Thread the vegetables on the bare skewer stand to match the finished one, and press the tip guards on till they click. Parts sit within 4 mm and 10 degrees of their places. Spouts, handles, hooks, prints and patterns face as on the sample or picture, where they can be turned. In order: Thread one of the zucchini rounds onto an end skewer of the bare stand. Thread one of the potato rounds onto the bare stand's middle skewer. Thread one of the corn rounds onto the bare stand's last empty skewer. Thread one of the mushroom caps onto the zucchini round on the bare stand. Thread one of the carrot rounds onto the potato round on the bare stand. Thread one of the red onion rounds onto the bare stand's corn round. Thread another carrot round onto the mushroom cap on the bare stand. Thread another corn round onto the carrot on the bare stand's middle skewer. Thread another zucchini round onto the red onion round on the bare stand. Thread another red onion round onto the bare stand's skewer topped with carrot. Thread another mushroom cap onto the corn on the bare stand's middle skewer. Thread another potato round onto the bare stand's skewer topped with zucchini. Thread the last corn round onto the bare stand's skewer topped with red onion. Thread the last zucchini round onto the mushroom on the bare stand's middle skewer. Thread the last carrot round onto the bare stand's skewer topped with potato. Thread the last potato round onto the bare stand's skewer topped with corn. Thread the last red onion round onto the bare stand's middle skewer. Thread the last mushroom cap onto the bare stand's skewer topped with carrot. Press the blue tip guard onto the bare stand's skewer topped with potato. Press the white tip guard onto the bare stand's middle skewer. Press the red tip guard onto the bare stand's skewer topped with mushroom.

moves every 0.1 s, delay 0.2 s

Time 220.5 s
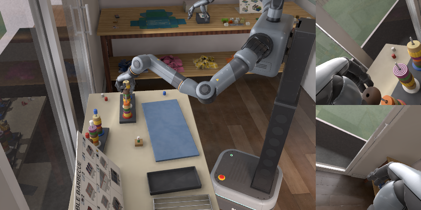C537 R563685728500600499412500547096t517487622i529606623m506607625r482607621e672651734 L454732593501600500593499463035t516479623i526428625m506428624r487459561e553702538

hold
hold
hold
L501503501
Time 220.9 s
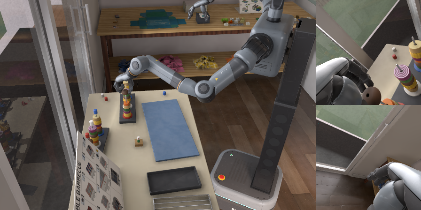C537 R563685727500600499412500547096t517487622i529606623m506607625r482607621e672651734 L453734594501600500593499463035t516479623i526428625m506428624r487459561e552702541

L502506501t501496500
L502507500
L501506500
L500505500
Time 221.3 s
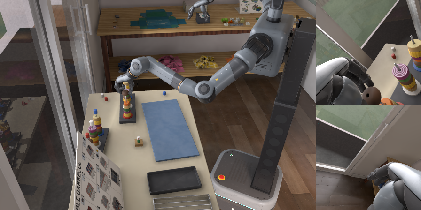C537 R563685728500600499412500547096t517487622i529606623m506607625r482607621e672651734 L453736594501600500593499463035t516479623i526428625m506428624r487459561e553702541

L500504500
hold
L500503499
L500503499
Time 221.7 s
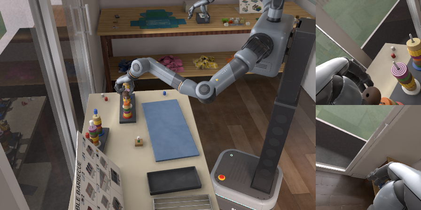C537 R563685728500600499412500547096t517487622i529606623m506607625r482607621e672651734 L454737594500600500593500463034t517479624i526428625m506428624r487459561e553703541

hold
Lt501497499m500501500
L500502499t500499500i500501500
L500501499t500501500i500499500m500499500
L500500500t500502500i500498500m500498500
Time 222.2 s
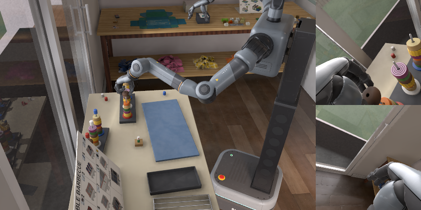C537 R563685728500600499412500547096t517487622i529606623m506607625r482607621e672651734 L454737594500600500593500463034t517479624i526428625m506428624r487459561e553703541

Lt500502500i500498500m500498500
Lt500503500i500497500m500497500
L500499499t500504500i501495500m500496500r500500501
L500494499m500496500r500501503
L500489500r500501504
